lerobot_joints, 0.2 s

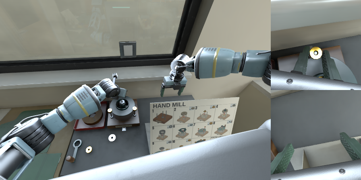R joints 110 48 -119 91 -84 70 -133, 490 -318 964, -1 -1 -100, -11 -99 1, 98. L joints 69 10 -71 74 39 -60 33, 594 -29 921, 52 -31 -80, -50 -87 1, 27. Torso joints 508. Base. Head -12 45. Camera 104 -17 1436, 69 -15 -71, -21 -98 0
{"right_j1.pos": 109.8, "right_j2.pos": 47.9, "right_j3.pos": -118.5, "right_j4.pos": 91.4, "right_j5.pos": -83.5, "right_j6.pos": 69.8, "right_j7.pos": -132.8, "right_grip.pos": 89, "left_j1.pos": 69.1, "left_j2.pos": 10.2, "left_j3.pos": -71.4, "left_j4.pos": 74.4, "left_j5.pos": 38.6, "left_j6.pos": -60.4, "left_j7.pos": 33.1, "left_grip.pos": 25, "t1.pos": 508.2, "forward.pos": 0.0, "left.pos": 0.0, "turn_left.pos": 0.0, "pan.pos": -12.0, "tilt.pos": 44.9}

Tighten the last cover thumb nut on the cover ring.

{"right_j1.pos": 109.9, "right_j2.pos": 47.9, "right_j3.pos": -118.5, "right_j4.pos": 91.5, "right_j5.pos": -83.6, "right_j6.pos": 69.8, "right_j7.pos": -132.7, "right_grip.pos": 89, "left_j1.pos": 69.2, "left_j2.pos": 10.9, "left_j3.pos": -71.4, "left_j4.pos": 74.5, "left_j5.pos": 40.3, "left_j6.pos": -58.9, "left_j7.pos": 30.0, "left_grip.pos": 35, "t1.pos": 508.1, "forward.pos": -0.1, "left.pos": 0.0, "turn_left.pos": 0.0, "pan.pos": -11.9, "tilt.pos": 45.0}
